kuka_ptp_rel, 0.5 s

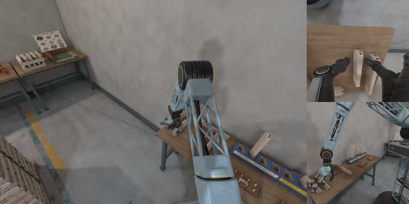R joints 4 55 -1 99 -16 18 -28, 764 -84 77, 13 -11 -99, 78 63 3, 41, tips 0 -33 176, 30 124 157, 0 31 178, -30 124 157. Torso joints 579. Base. Camera 25 192 1020, 76 -10 -64, -13 -99 0

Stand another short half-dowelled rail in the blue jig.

PTP_REL {A1 -14.46, A2 3.38, A3 -14.45, A4 3.53, A5 -0.17, A6 -11.25, A7 9.64}
GRIP(40.8)
